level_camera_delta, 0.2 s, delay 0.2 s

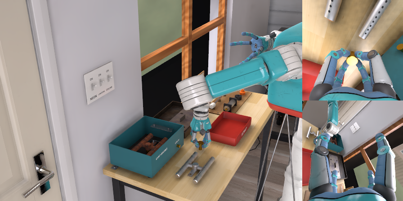R 386 475 1515, -88 7 -46, -47 -9 88, 126, tips 0 -73 123, 72 0 123, 0 72 123, -72 0 123. L 174 797 1261, 0 100 0, -74 -1 -67, 20, tips 0 16 121, 17 0 122, 0 -18 122, -17 0 122. Base. Camera 824, -2 42 91, 100 4 0

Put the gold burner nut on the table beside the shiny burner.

R500500500 L500503500500500500504t500503500i503500500m500497500r497500500 B500500500
